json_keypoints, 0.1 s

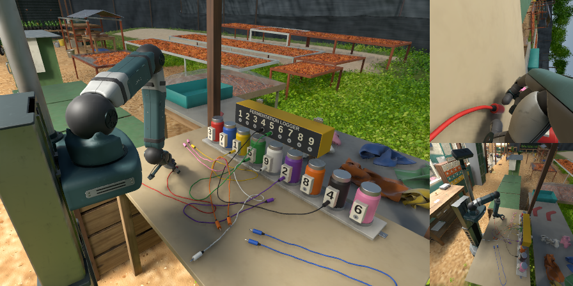R 397 309 868, 65 -4 -76, 8 100 1, 17, tips 17 25 106, 17 70 107, 6 43 74. Base. Camera 5 -672 1540, 46 76 -46, 85 -52 0
{"arm": {"points": [318.4, 314.2, 958.8, 395.3, 290.5, 867.8, 398.2, 327.5, 868.2], "thumb": [17.2, 24.6, 106.1], "index": [17.4, 69.7, 107.1], "middle": [6.3, 43.5, 73.9]}, "base": [0.0, 0.0, 0.000]}

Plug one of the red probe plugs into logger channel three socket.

{"arm": {"points": [317.5, 313.8, 951.6, 394.4, 290.0, 860.6, 397.3, 327.7, 861.0], "thumb": [17.2, 23.8, 106.4], "index": [17.3, 70.2, 107.2], "middle": [6.3, 43.5, 74.1]}}
